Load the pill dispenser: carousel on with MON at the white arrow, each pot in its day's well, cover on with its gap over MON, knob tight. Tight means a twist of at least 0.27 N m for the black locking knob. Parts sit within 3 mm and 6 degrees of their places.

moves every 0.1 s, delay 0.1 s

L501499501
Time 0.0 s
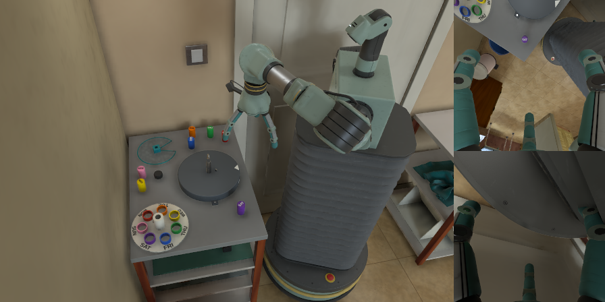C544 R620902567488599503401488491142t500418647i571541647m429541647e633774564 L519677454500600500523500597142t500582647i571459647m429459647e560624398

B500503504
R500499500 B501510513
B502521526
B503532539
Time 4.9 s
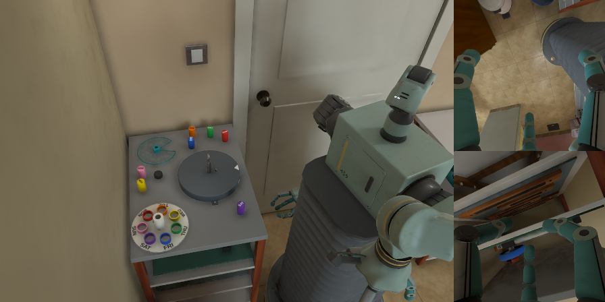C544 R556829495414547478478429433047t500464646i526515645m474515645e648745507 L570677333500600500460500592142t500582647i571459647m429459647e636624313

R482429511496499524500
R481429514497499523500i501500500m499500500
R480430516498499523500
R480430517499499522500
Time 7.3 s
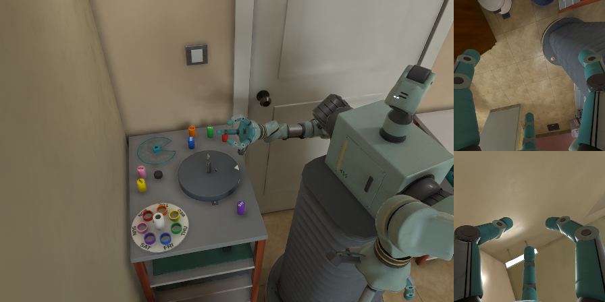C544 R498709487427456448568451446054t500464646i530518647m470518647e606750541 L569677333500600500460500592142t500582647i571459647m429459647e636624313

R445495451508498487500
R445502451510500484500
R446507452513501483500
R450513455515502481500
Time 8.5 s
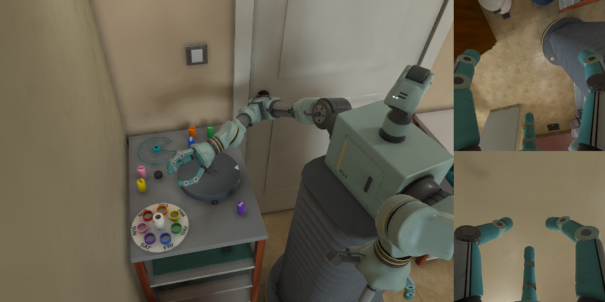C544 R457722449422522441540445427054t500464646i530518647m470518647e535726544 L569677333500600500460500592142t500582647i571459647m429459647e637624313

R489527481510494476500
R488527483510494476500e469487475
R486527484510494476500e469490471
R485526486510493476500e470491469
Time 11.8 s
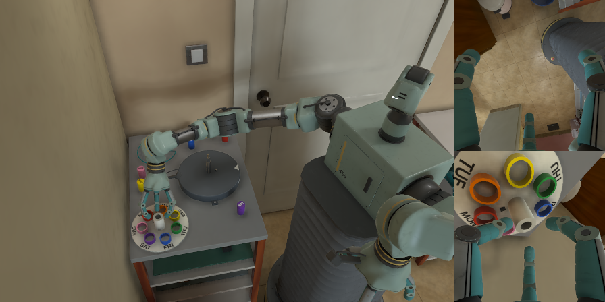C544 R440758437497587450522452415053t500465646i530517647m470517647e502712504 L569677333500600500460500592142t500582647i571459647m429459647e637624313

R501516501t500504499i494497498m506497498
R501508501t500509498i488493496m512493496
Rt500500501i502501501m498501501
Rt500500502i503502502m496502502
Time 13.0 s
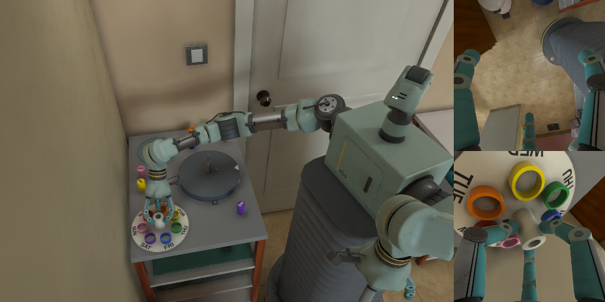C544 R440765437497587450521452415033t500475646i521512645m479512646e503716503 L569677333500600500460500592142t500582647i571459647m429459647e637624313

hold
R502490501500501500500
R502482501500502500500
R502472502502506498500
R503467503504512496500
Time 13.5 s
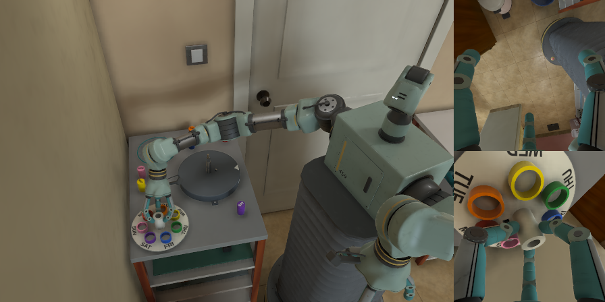C544 R440763437497587451521452415032t500475646i521511645m479511645e503715504 L569677333500600500460500592142t500582647i571459647m429459647e637624313

R505464504505517493500i482492491m517492492
R507464506506520492500
R508466508506522492500
R509468510507523493500
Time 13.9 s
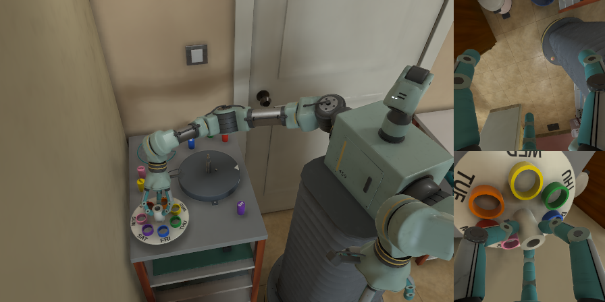C544 R441754438495589455505456410032t500475646i521511645m480511645e501709506 L569677333500600500460500592142t500582647i571459647m429459647e637624313

R511471513507524493500
R513473515507524494500
R514475518506524494500
R516477519506524494500
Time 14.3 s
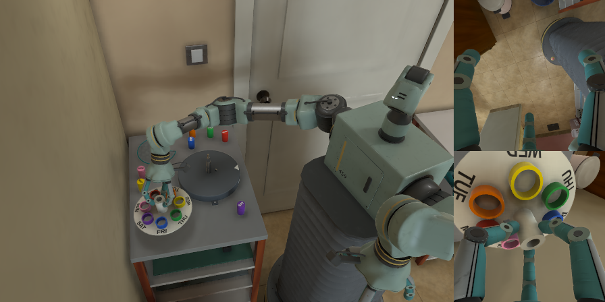C544 R444745442492593464479463410032t500475646i521511645m480511645e501702510 L569677333500600500460500592142t500582647i571459647m429459647e637624313

R517479520506524495500
R518482521506524495500
R518484522505524496500
R518486523505524497500
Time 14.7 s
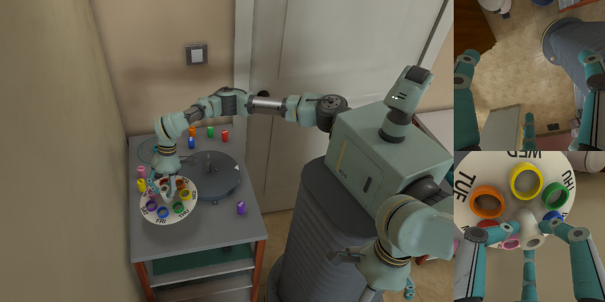C544 R449739448489596473454471416032t500475646i521511645m480511645e502696516 L569677333500600500460500592142t500582647i571459647m429459647e637624313

R519488523505525497500
R519489524505525498500
R520490524505525498500
R520490524505525499500
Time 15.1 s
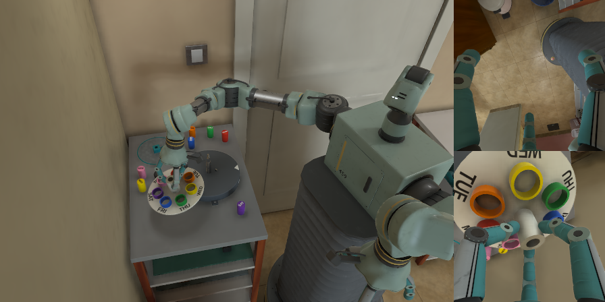C544 R454735456486597482432477430032t500476646i521511645m480511645e504691522 L569677333500600500460500592142t500582647i571459647m429459647e637624313

R520490524504525499500
R520490524504525500500
R520490524504525501500i481492491
R519491524504525501500
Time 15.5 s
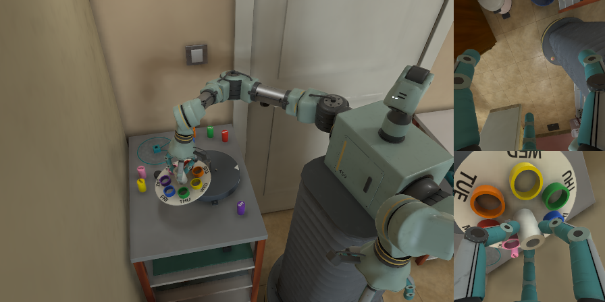C544 R460733463483598491416480450031t500476646i521511645m480511645e507687528 L569677333500600500460500592142t500582647i571459647m429459647e637624313

R519491524504525502500
R519490524504525502500
R520490524503525503500
R520490524503525504500
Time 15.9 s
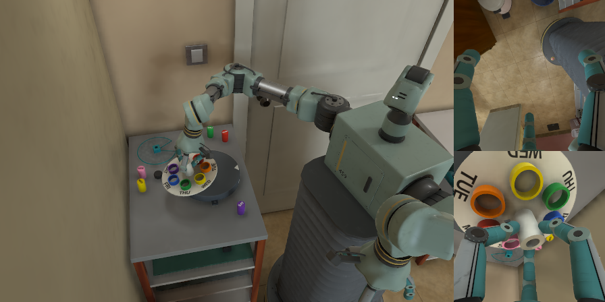C544 R466731471480598500406480474031t500476646i521511645m480511645e510683533 L569677333500600500460500592142t500582647i571459647m429459647e637624313

R520491524503525504500
R520491524503525505500
R520491524503524505500
R520492524503524506500
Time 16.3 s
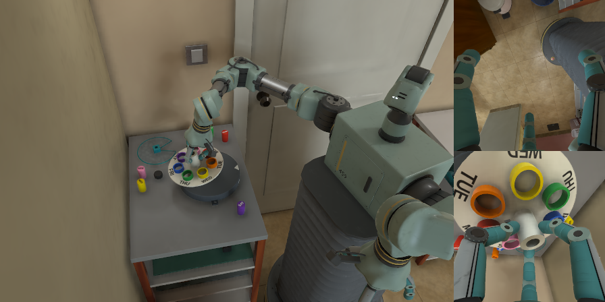C544 R472728479477597510403477499031t500476646i521511645m480511645e513679538 L569677333500600500460500592142t500582647i571459647m429459647e637624313

R520492524502524506500
R520494524502524507500
R519495523502523507500i480493491m518493492
R518498522502521507500
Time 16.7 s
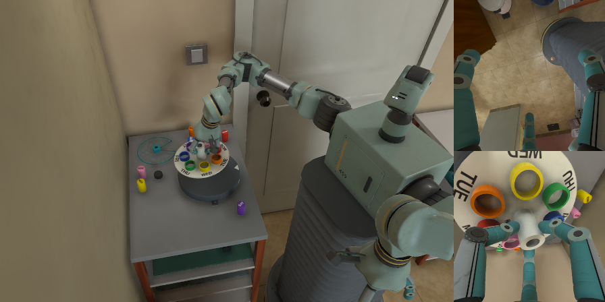C544 R477726487474595519408470523031t500476646i521511645m480511645e517676542 L569677333500600500460500592142t500582647i571459647m429459647e637624313

R516502519501517506500
R513506516501512504500
R509506510
hold
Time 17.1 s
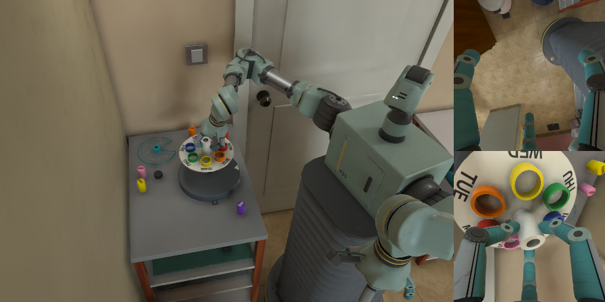C544 R482727494472592526416463541031t500476646i520512645m480512645e520676545 L569677333500600500460500592142t500582647i571459647m429459647e637624313

R503500502
hold
hold
R502505500500501501500
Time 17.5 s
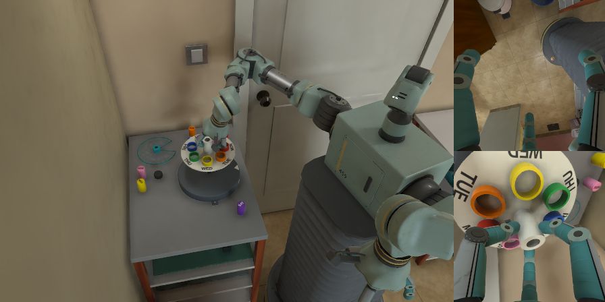C544 R483728495472592527418463543031t500476646i520512645m480512645e521676546 L569677333500600500460500592142t500582647i571459647m429459647e637624313

R502513500
R502522500
R501527500501501501500
R501530500
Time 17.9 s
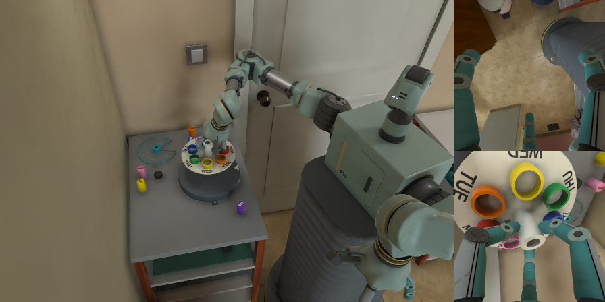C544 R484733495472592527418462543031t500476646i520512645m480512645e521678546 L569677333500600500460500592142t500582647i571459647m429459647e637624313

R501531499
R502531499
R502531499
R502531500
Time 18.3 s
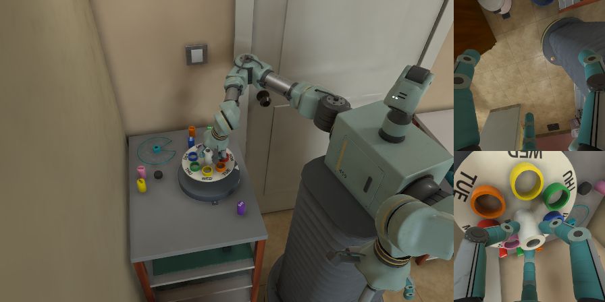C544 R483743495471592528419461544031t500476646i521512645m480512645e520682546 L569677333500600500460500592142t500582647i571459647m429459647e637624313

R501531500
R501529500
R501525500
R501516500
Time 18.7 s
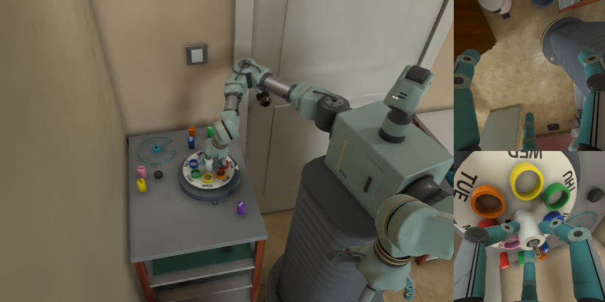C544 R483754495471592528419461544031t500476646i521512645m480512645e520686545 L569677333500600500460500592142t500582647i571459647m429459647e637624313

hold
hold
R502499500
hold
hold
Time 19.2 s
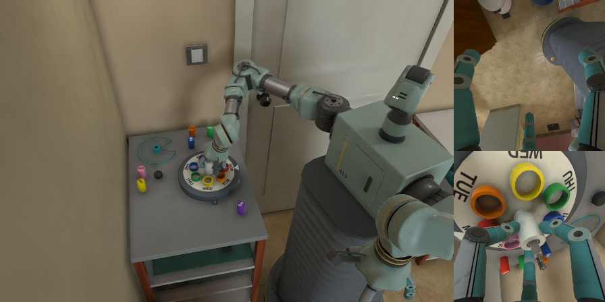C544 R483757495471592528419461543031t500477645i520512645m480512645e519688545 L569677333500600500460500592142t500582647i571459647m429459647e637624313

Rt500506497i489496496m510496496
Rt500499500i500499500m501500500
Rt500498500i501501500m499501500
Rt500497500i502501500m498501500
R501500500t500497500i502502500m497502500
Rt500497500i503502500
Rt500497500m497501500
Ri503501500m497501500
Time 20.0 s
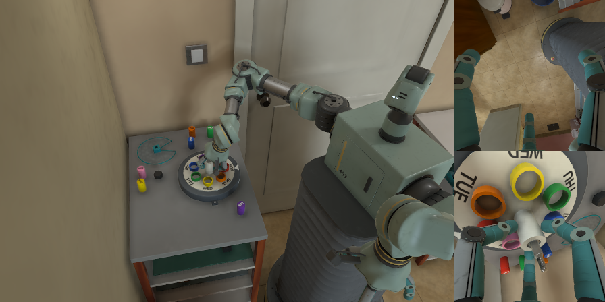C544 R484757495471592528419461543040t500472646i524514646m476514646e519688545 L569677333500600500460500592142t500582647i571459647m429459647e637624313

R501494500t500498501
R501486500i501501501m499501501
R500472501500499500500
R500456503500496500500i501500500
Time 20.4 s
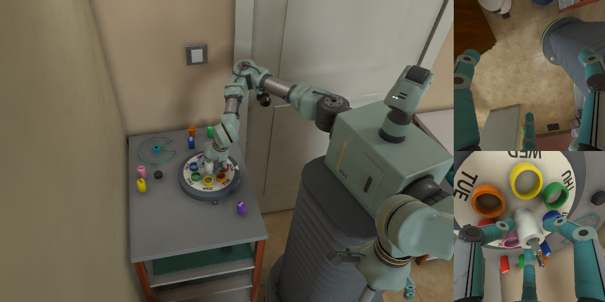C544 R484755495471592528419461544046t500469646i527516646m473516646e519688545 L569677333500600500460500592142t500582647i571459647m429459647e637624313

R498447508500493500500
R494447516500492501500
R489458527500491501500
R483473538501491501500
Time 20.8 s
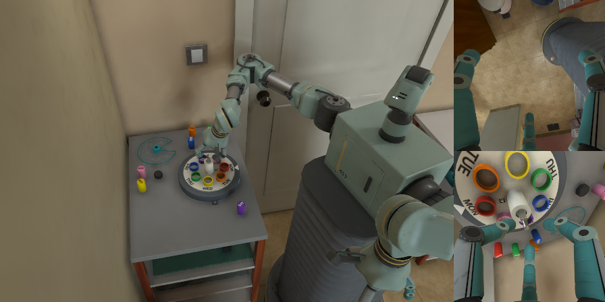C544 R482740498469592526416461538046t500469647i527515646m473516647e523683548 L569677333500600500460500592142t500582647i571459647m429459647e637624313

R479491549501491501500
R475507556501490501500
R473519561501489501500
R472526563502488502500
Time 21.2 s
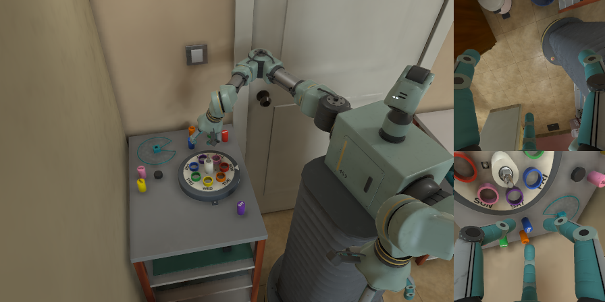C544 R475738512466591523413461529046t500469647i527515646m473516647e533683556 L569677333500600500460500592142t500582647i571459647m429459647e637624313

R472529561502488502500
R474532558502488503500
R479531547502490502500
R486528534501493502500
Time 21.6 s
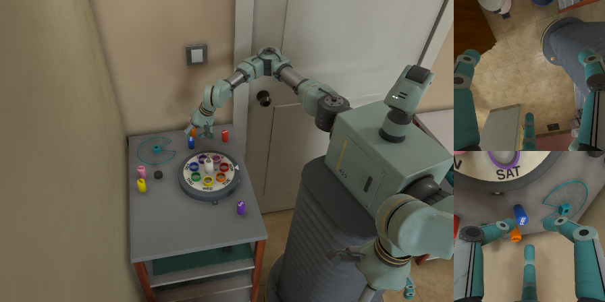C544 R466748531462591520411459518046t500469647i527515646m473516647e543684562 L569677333500600500460500592142t500582647i571459647m429459647e637624313

R492520520
R497512510500498501500
hold
hold
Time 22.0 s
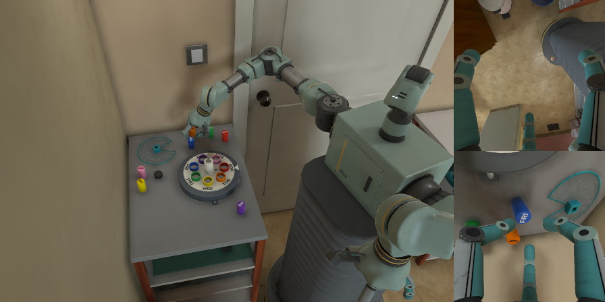C544 R463754538461590518410458513046t500469647i527515646m473516647e545684563 L569677333500600500460500592142t500582647i571459647m429459647e637624313

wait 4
R501498498
hold
hold
hold
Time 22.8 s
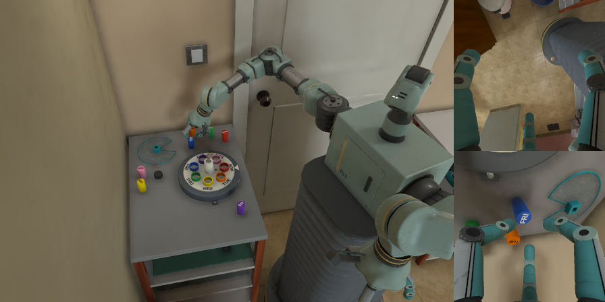C544 R463755538460590518410458513046t500469647i527515646m473516647e545684563 L569677333500600500460500592142t500582647i571459647m429459647e637624313

hold
R502504499
R502510499501499500500
R502520499
R502525499t500503500i497499500m503498500
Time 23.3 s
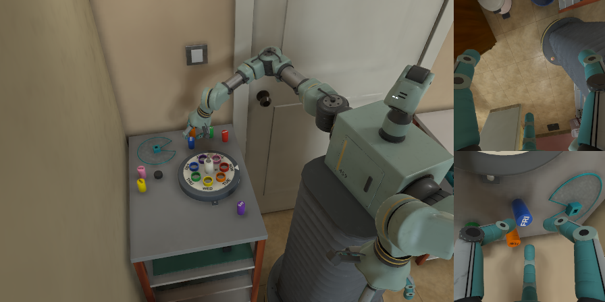C544 R463757538460590518410458513046t500469647i527515646m473516647e545685563 L569677333500600500460500592142t500582647i571459647m429459647e637624313

R502526500m504497499
R502522500t500507498i492496498m509494497
R501514500t500501500i499499500m502499500
Rm498501501
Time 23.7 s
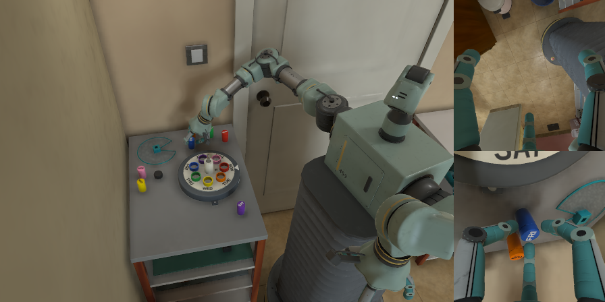C544 R464765538460590519410458512035t500474646i523513645m479512645e543686562 L569677333500600500460500592142t500582647i571459647m429459647e637624313

hold
Rt500503501i498499501m503498501
Rt500504500m504498500
Rt500505500i496498500m505497500
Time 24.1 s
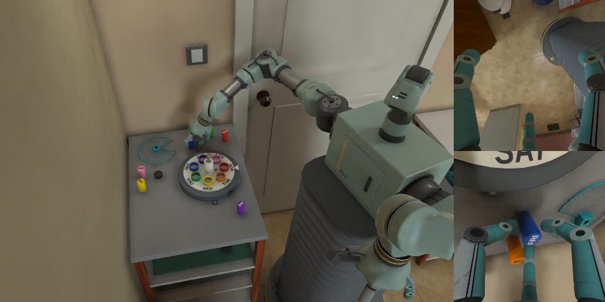C544 R463766538460590519410458512036t500474647i523513647m478513647e542686562 L569677333500600500460500592142t500582647i571459647m429459647e637624313

Rt500505500i495498500m504498500
Ri496498500
Rt500504498i494497498m506496497
Rt500508496i489493494m513493493
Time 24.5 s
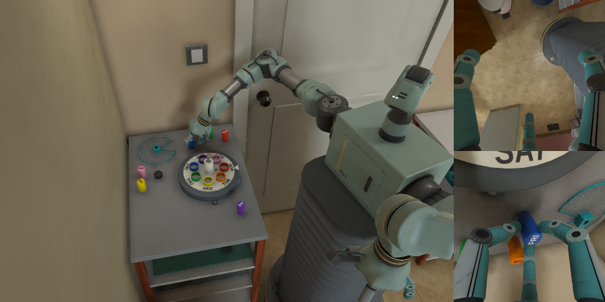C544 R463766538460590519410458512029t500478647i520512647m481511647e542686562 L569677333500600500460500592142t500582647i571459647m429459647e637624313

Rt500510495i486491493m515491492
Rt500511495i486492493
Rt500511495i485492493m514492493
Ri485492492
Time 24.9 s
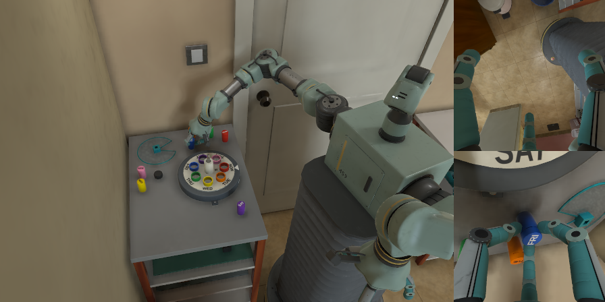C544 R463766538460590519410458512026t500479646i519511646m483510646e542686562 L569677333500600500460500592142t500582647i571459647m429459647e637624313

Rt500511495
hold
hold
R502490497
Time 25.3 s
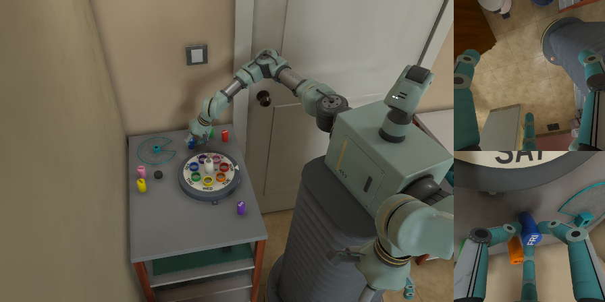C544 R463766538460590519410458512026t500479646i519510646m483509646e542686562 L569677333500600500460500592142t500582647i571459647m429459647e637624313

R502481493500499500500
R504471483500493499500
R505465471500487498500
R507464459499481497500
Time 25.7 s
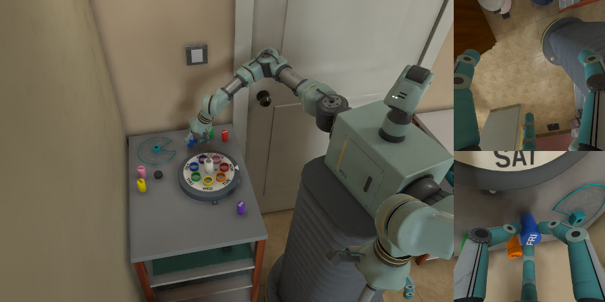C544 R464761535460590517410458509025t500480646i519510646m483509646e543685562 L569677333500600500460500592142t500582647i571459647m429459647e637624313

R508467450499477496500
R509471444499475497500
R509476441499474497500m515494493
R510481442499475498500
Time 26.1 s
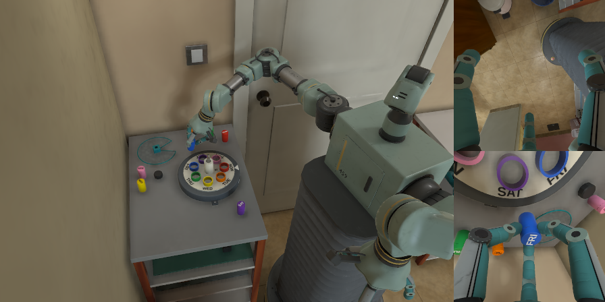C544 R466751519461592507409462487025t500480646i519510646m483509646e542685562 L569677333500600500460500592142t500582647i571459647m429459647e637624313

R509486446499477499500
R508494456499483500500
R506502469499489500500e485500491
R504505482e490500494
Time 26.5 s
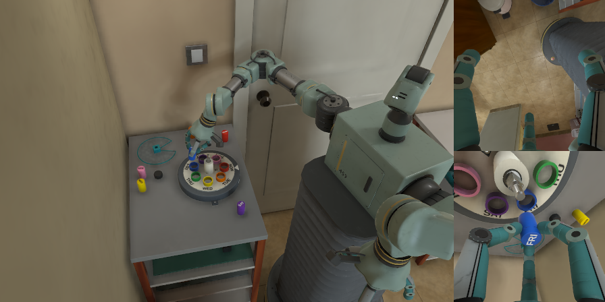C544 R468747503461592497413462467025t500480646i519510646m483509646e536685559 L569677333500600500460500592142t500582647i571459647m429459647e637624313

Re493499496
R502500497500499500500
hold
hold
